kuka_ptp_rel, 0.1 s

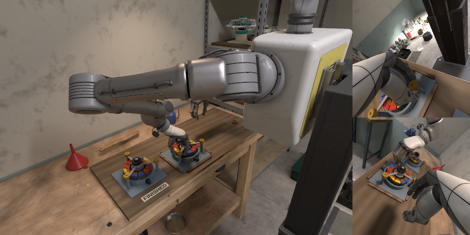R joints 66 61 -90 123 77 -32 -10, 513 -117 170, 0 0 -100, 9 100 0, 40, tips 14 22 134, 25 79 136, 6 79 135, -11 44 71. L joints 69 56 -100 122 101 -37 -61, 417 133 101, 0 0 -100, 54 84 0, 28, tips 15 -28 134, 25 -73 135, 7 -72 135, -11 -43 71. Torso joints 933. Base. Camera -173 654 709, 67 -58 -47, -67 -74 -4

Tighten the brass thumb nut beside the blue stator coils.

R: PTP_REL {A1 0.00, A2 0.01, A3 0.00, A4 -0.04, A5 0.10, A6 0.03, A7 -0.10}
R: GRIP(39.8)
L: GRIP(27.3)
